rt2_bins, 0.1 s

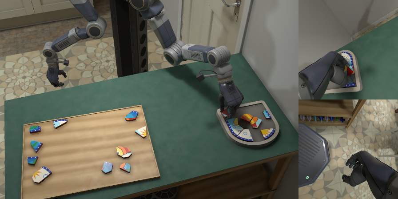R 171 -294 544, -56 0 -83, 83 0 -56, 32, tips 15 23 124, 21 70 125, 4 70 125, -12 70 122, -28 73 109. L 259 685 885, 0 -1 -100, -52 -85 1, 15, tips 15 -26 124, 15 -68 125, 6 -44 65, -10 -42 58, -21 -41 53. Base. Camera 1218 882 1984, -59 -34 -74, -48 87 -2

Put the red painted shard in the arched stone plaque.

0 128 128 128 128 128 128 171 128 128 128 128 128 128 128 128 128 128 128 128 128 128 128 116 146 127 128 128 141 253 128 127 128 128 129 128 128 128 128 128 128 128 128 128 128 128 128 128
